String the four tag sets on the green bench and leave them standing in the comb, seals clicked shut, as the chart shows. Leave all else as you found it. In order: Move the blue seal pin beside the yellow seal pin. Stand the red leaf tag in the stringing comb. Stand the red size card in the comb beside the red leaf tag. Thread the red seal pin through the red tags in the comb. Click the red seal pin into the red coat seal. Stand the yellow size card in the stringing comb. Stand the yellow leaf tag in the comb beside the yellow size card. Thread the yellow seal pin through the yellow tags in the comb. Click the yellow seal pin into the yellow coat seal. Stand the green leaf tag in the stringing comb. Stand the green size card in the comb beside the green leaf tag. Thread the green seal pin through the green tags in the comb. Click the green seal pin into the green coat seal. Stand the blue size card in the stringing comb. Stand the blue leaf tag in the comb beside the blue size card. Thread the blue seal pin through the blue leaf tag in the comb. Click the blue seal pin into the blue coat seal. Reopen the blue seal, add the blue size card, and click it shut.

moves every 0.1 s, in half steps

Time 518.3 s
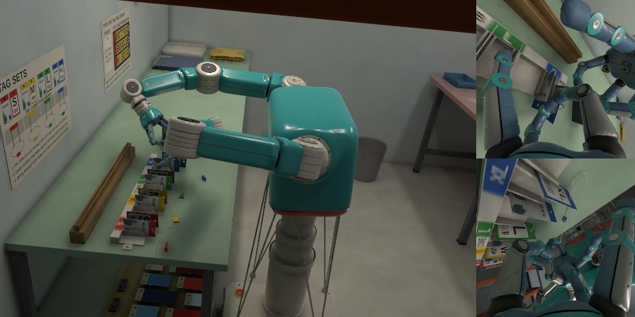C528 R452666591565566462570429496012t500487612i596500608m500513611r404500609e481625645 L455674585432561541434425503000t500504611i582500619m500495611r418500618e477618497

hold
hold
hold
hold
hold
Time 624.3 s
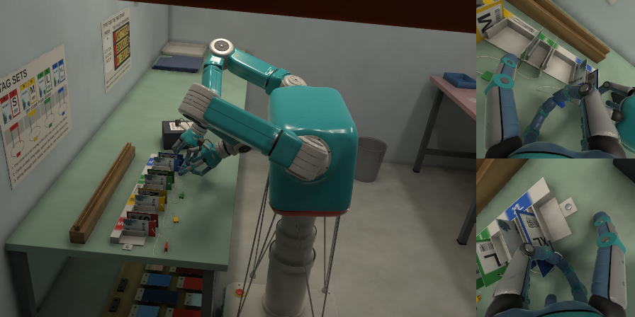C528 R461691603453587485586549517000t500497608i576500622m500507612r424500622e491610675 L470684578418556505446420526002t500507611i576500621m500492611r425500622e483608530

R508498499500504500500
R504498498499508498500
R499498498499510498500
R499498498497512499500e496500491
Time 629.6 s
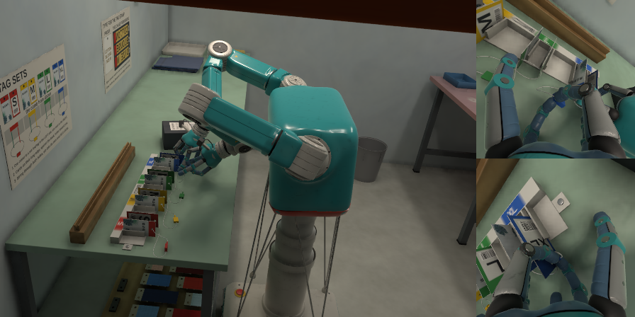C528 R463691602453587489588548503000t500497609i576500622m500508613r425500622e490611673 L470684578418556505446420526002t500507611i576500621m500492611r425500622e483608530

R504496498
R503498497
R502498495
R500498494
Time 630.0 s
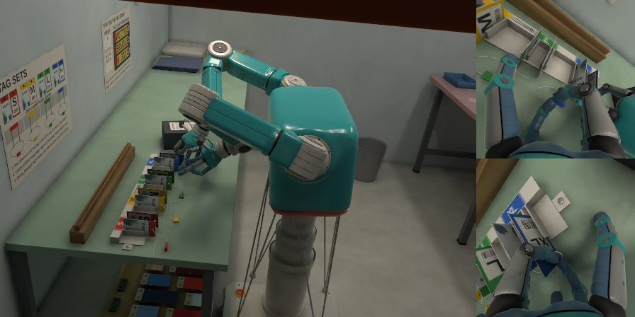C528 R463691602453587489588548503000t500497609i576500622m500508613r425500622e490612672 L470684578418556505446420526002t500507611i576500621m500492611r425500622e483608530

R501496493
hold
hold
hold
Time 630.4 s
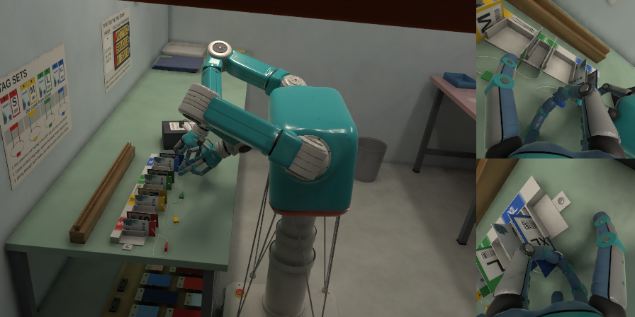C528 R463691602453587489588548503000t500497609i576500622m500508613r425500622e489612672 L470684578418556505446420526002t500507611i576500621m500492611r425500622e483608530

hold
hold
hold
hold
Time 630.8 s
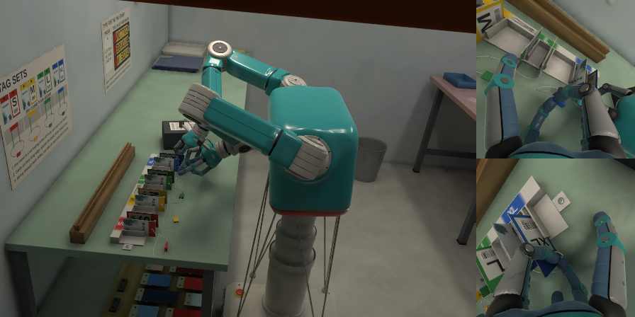C528 R463691602453587489588548503000t500497609i576500622m500508613r425500622e489612672 L470684578418556505446420526002t500507611i576500621m500492611r425500622e483608530

hold
hold
hold
hold
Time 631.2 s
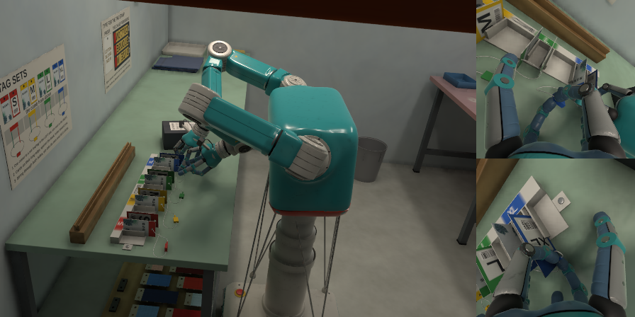C528 R463691602453587489588548503000t500497609i576500622m500508613r425500622e489612672 L470684578418556505446420526002t500507611i576500621m500492611r425500622e483608530

hold
hold
hold
Lt500484485m500524474
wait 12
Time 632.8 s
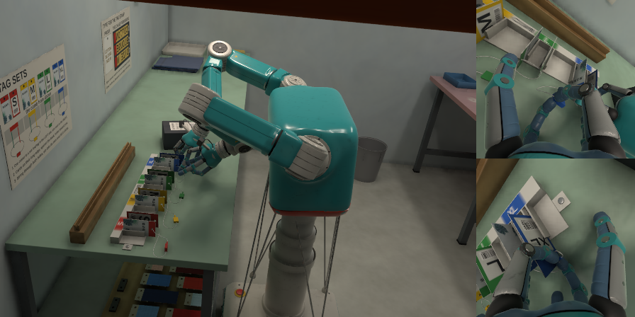C528 R463691602453587489588548503000t500497609i576500622m500508613r425500622e489612672 L470684578418556505446420526002t500507611i576500621m500492611r425500622e483608530

hold
hold
hold
hold
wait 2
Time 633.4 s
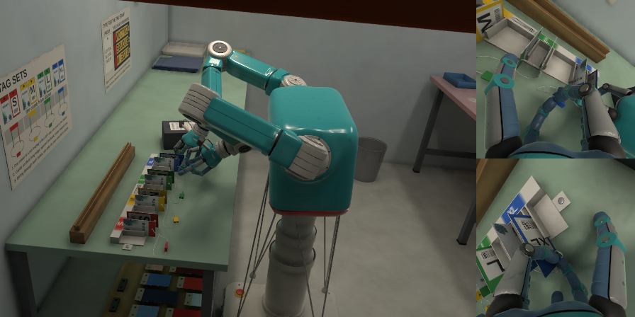C528 R463691602453587489588548503000t500497609i576500622m500508613r425500622e489612672 L470684578418556505446420526002t500507611i576500621m500492611r425500622e483608530

hold
hold
hold
hold
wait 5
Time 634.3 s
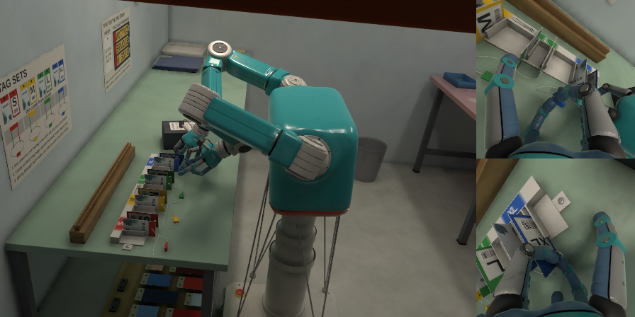C528 R463691602453587489588548503000t500497609i576500622m500508613r425500622e489612672 L470684578418556505446420526002t500507611i576500621m500492611r425500622e483608530

hold
hold
hold
hold
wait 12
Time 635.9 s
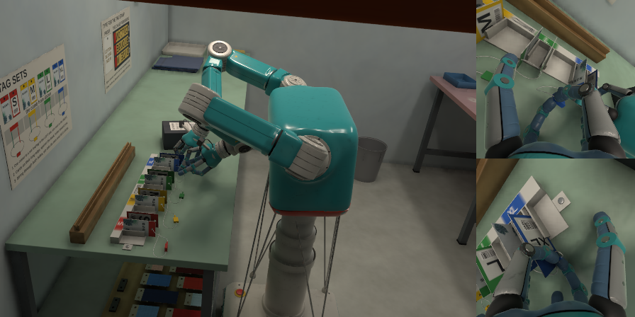C528 R463691602453587489588548503000t500497609i576500622m500508613r425500622e489612672 L470684578418556505446420526002t500507611i576500621m500492611r425500622e483608530

hold
hold
hold
hold
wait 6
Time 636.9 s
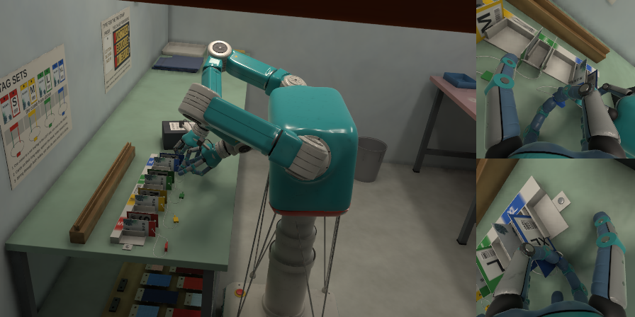C528 R463691602453587489588548503000t500497609i576500622m500508613r425500622e489612672 L470684578418556505446420526002t500507611i576500621m500492611r425500622e483608530

hold
hold
hold
hold
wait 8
